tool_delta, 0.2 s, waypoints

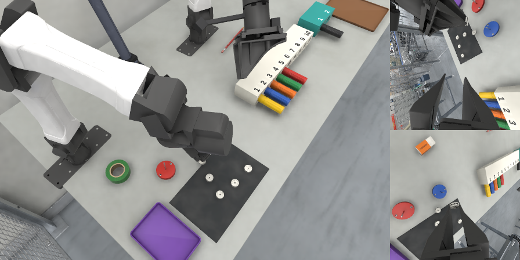R -10 508 336, 34 83 44, 65 -54 53, 19. L 102 435 426, 10 67 -73, -2 74 67, 41. Camera 1492, -1 85 53, 100 1 0

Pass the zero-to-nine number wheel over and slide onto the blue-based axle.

R506499507505488471497 L500499500502500500500
